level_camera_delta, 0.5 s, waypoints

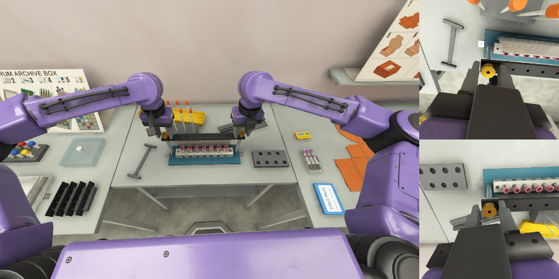R 123 472 348, 0 100 0, -98 0 -17, 37. L -170 471 341, 0 100 0, 100 0 -6, 37. Base. Head -3 56. Camera 648, 0 83 56, 100 0 0

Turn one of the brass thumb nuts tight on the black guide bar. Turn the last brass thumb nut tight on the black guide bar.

R500500500500444500500 L499499500500444500500 B500500500 E500500
